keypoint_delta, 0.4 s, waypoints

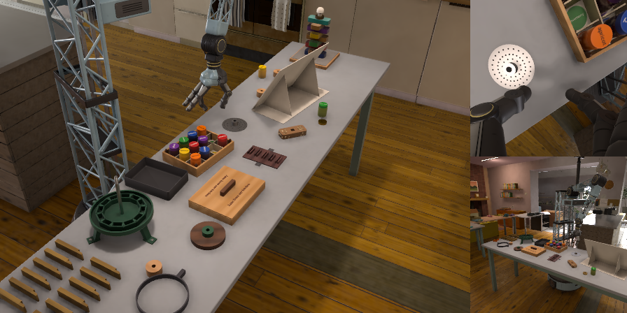R -84 1086 1871, -1 99 -12, -93 -5 -36, 57, tips 0 -41 176, 30 124 157, 0 39 178, -30 124 158. Base. Camera 1194, 1 59 81, 100 -1 0

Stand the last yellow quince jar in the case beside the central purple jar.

R568499635497501529509501488t500499500i500501500m500500500r500501499 B500500500
